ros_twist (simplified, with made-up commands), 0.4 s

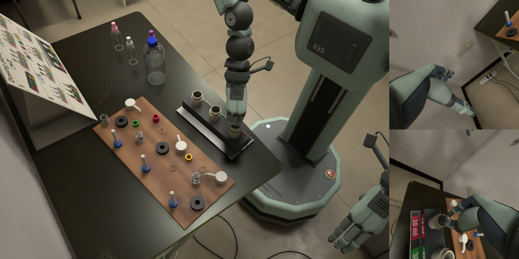R 402 -74 120, -1 1 -100, 75 67 0, 3, tips 13 27 104, 14 49 106, 6 37 59, -8 34 52. L 486 282 216, 0 0 -100, -100 0 0, 81, tips 13 10 103, 18 -89 104, 3 -89 105, -11 -90 102. Base. Camera 845 208 827, -39 -40 -83, -73 69 1

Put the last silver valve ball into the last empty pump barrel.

right_twist: {linear: {x: -0.004, y: -0.001, z: -0.010}, angular: {x: 0.00, y: -0.01, z: 0.08}}
right_gripper: {position: 0.000}
right_thumb: {thumb_x: 0.000, thumb_y: 0.000, thumb_z: 0.000}
right_index: {index_x: 0.000, index_y: 0.000, index_z: 0.000}
right_middle: {middle_x: 0.000, middle_y: 0.000, middle_z: 0.000}
right_ring: {ring_x: 0.000, ring_y: 0.000, ring_z: 0.000}
left_twist: {linear: {x: 0.000, y: 0.000, z: 0.000}, angular: {x: 0.00, y: 0.00, z: 0.00}}
left_gripper: {position: 0.081}
left_thumb: {thumb_x: 0.000, thumb_y: 0.000, thumb_z: 0.000}
left_index: {index_x: 0.000, index_y: 0.000, index_z: 0.000}
left_middle: {middle_x: 0.000, middle_y: 0.000, middle_z: 0.000}
left_ring: {ring_x: 0.000, ring_y: 0.000, ring_z: 0.000}
cmd_vel: {linear: {x: 0.000, y: 0.000}, angular: {z: 0.000}}
